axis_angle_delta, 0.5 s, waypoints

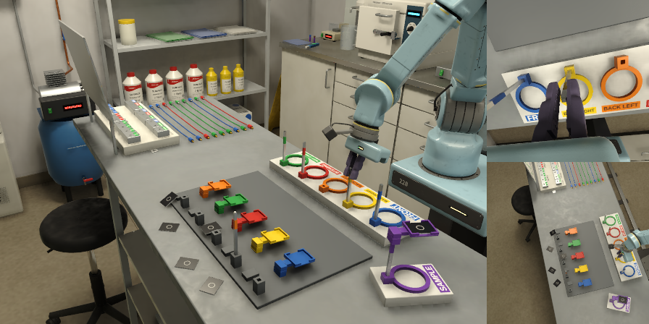R 460 5 129, 31 0 -95, 1 -100 0, 10. Base. Camera 1141 680 612, -45 -78 -44, -87 50 -1

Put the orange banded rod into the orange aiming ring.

position: 0.0 -0.3 2.5; rotation: 0.33 0.43 -0.84 0.1; gripper: 1.5
